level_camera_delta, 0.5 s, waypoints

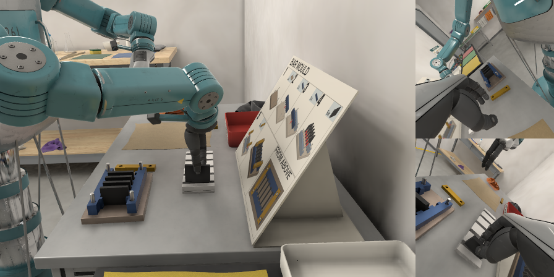R -33 325 729, 0 100 0, 1 0 100, 3, tips 16 37 124, 21 55 125, 4 54 125. L -190 233 955, 0 100 -1, -10 1 99, 36, tips 15 -21 124, 21 -72 125, 4 -73 125. Base. Camera 383, -1 34 94, 100 3 0

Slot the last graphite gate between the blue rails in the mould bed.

R483453501500500500497t502516494i500490496m500493497 L500500500500500500501t500500500m500501500
